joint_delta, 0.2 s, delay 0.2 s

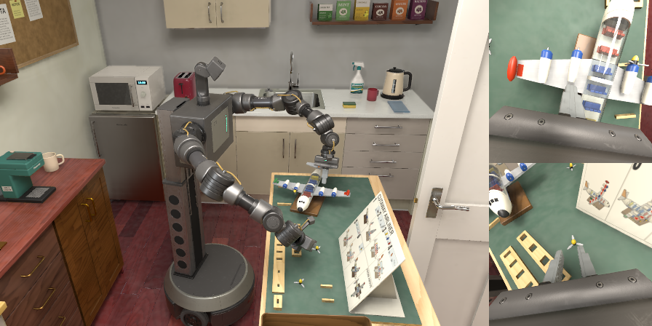R joints 91 50 -126 62 -15 48 -111, 658 -397 78, 29 69 -67, 90 -43 -6, 27. L joints 100 0 -117 54 -58 33 60, 652 24 128, -2 -29 -96, -100 4 0, 0. Torso joints 745. Base. Camera 821 -1629 1080, -29 84 -46, 95 32 -2

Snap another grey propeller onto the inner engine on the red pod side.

R473479504475526494475500 L500499499499500501500500 B500500500
